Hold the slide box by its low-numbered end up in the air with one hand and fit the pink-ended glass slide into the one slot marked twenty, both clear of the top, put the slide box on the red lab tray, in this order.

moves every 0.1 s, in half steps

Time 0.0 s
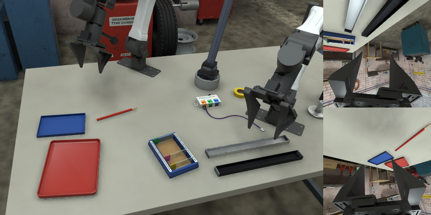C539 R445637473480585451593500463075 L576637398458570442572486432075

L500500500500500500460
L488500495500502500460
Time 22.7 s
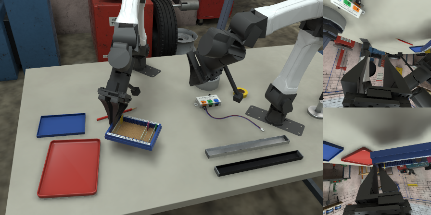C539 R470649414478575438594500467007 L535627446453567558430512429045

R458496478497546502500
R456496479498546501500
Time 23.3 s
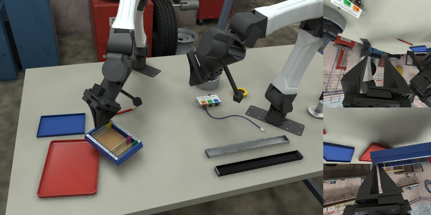C539 R459650412453575454572503430007 L535627446453567558430512429045

R455496482497546502500
R456496483497546504500
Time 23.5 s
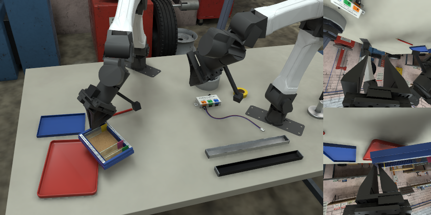C539 R456650411448575460564503423007 L535627446453567558430512429045

R457498485497548504500
R457498485496546505500
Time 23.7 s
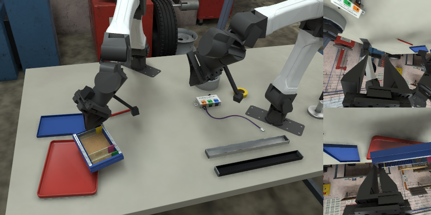C539 R452650410441575471548505413007 L535627446453567558430512429045

R455498486496546505500
R456500488497546504500
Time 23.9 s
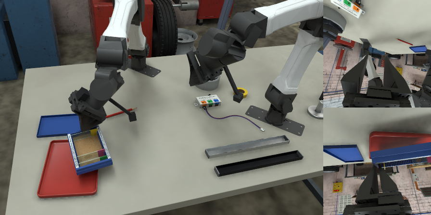C539 R448651409436575480535505407007 L535627446453567558430512429045

R462504489497540504500
R468512493497532504500
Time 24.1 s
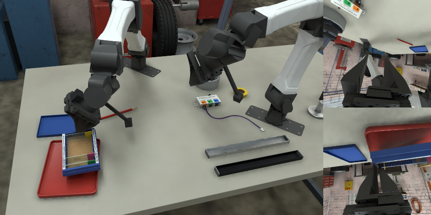C539 R445651409434574489522505403007 L535627446453567558430512429045

R479518496497520504500
R485520494497512504500
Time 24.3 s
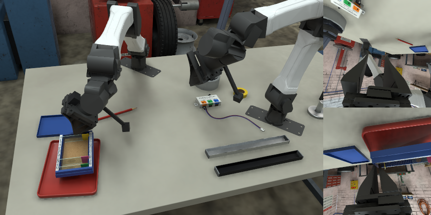C539 R444653409433574494516506401007 L535627446453567558430512429045

R488514495
hold
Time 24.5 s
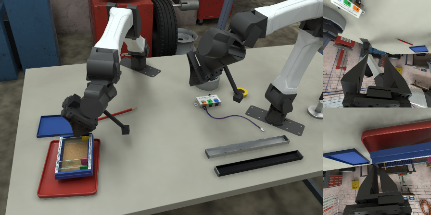C539 R444655409433574495515506401007 L535627446453567558430512429045

hold
R490502494
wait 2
R493506483494504506500
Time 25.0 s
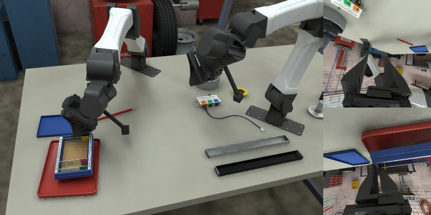C539 R444655409433574495515506401007 L535627446453567558430512429045

R497512474
R495524475494504506500
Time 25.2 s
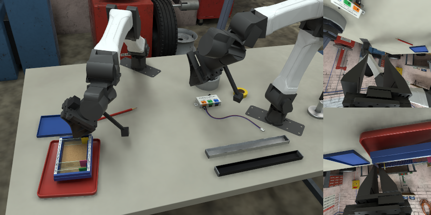C539 R444656408433574495514506401007 L535627446453567558430512429045

R496530484497502506500
R496530489
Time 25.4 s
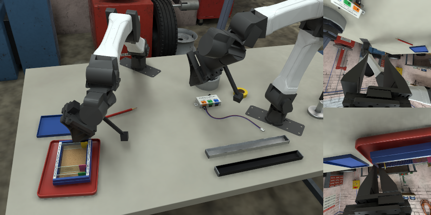C539 R443659407432574495514506401007 L535627446453567558430512429045

R498528492
R502526495 L508498507503500496500
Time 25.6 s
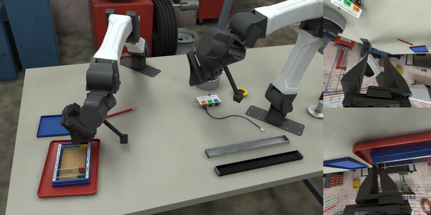C539 R443661406432573494514505401007 L535627446453567558430512429045

R501524497
R503522501
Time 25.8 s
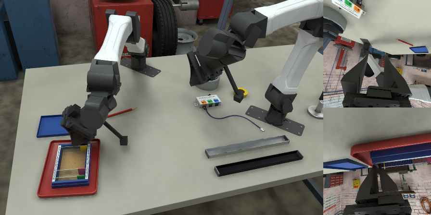C539 R443661405431572494513504401007 L536628447454567558430512430045

hold
R503522501
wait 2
R502516499500502500500
R503512498500502500510
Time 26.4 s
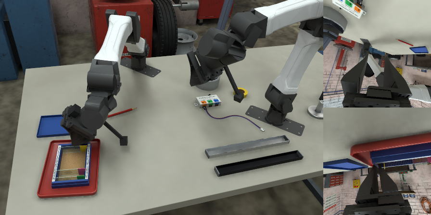C539 R443661405431572494513504401007 L536628447454567558430513429045

R505512497500500500508
hold
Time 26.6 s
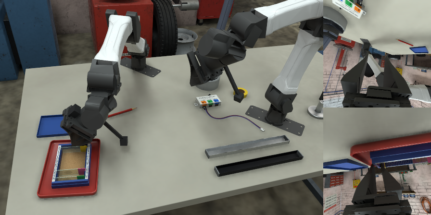C539 R443661405431572494513504401017 L536628447454567558430513429045

L505498504
R502510499
R502502499
R503494498
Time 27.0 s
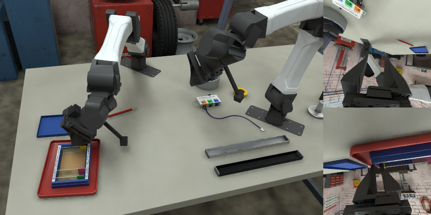C539 R443661405431572494513504401015 L536628447454567558430513429045

R503482496
R501468497
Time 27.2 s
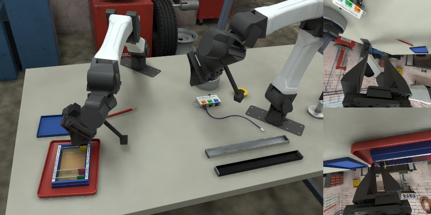C539 R443660405431572494513504401015 L536628447454567558430513429045

R504450507497502502500
R512436521497502504500
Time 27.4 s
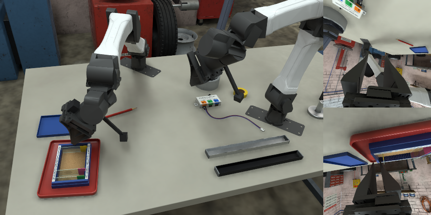C539 R443657405431572494513504401015 L536628447454567558430513429045

R520422535
R528418546497500502535
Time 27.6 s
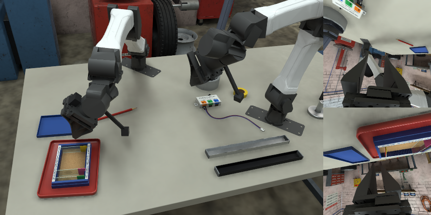C539 R445651408430572494512504401015 L536628447454567558430513429045

R532426553
R531436556
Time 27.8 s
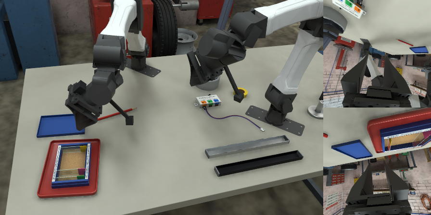C539 R448645413431572493513503401045 L536628447454567558430513429045

R526454547
R518468536
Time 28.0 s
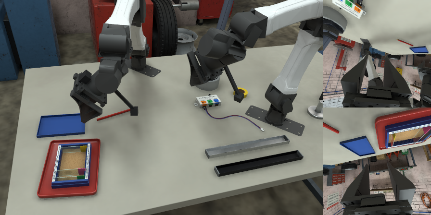C539 R450641416431572493513503401050 L536628447454567558430513429045

R510480522
hold
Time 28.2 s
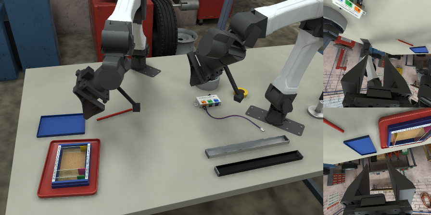C539 R451639419431572493513503401050 L536628447454567558430513430045

hold
hold
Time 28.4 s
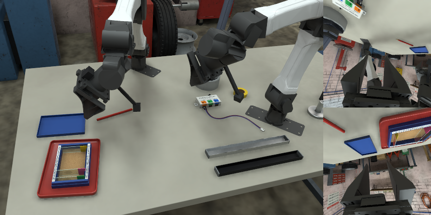C539 R452640419431572494513503401050 L536628447454567558430513430045

hold
hold
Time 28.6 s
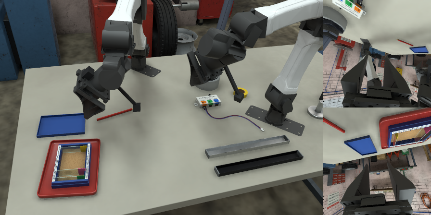C539 R452640419431572494513503401050 L536628447454567558430513429045

hold
hold
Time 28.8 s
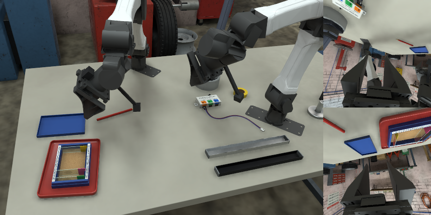C539 R452640419431572494513503401050 L536628447454567558430513429045

hold
hold
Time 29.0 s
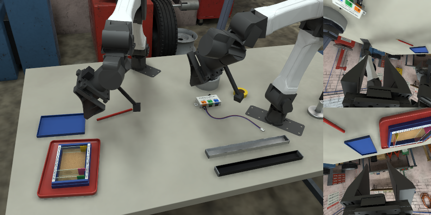C539 R452640419431572494513503401050 L536628447454567558430513429045

done
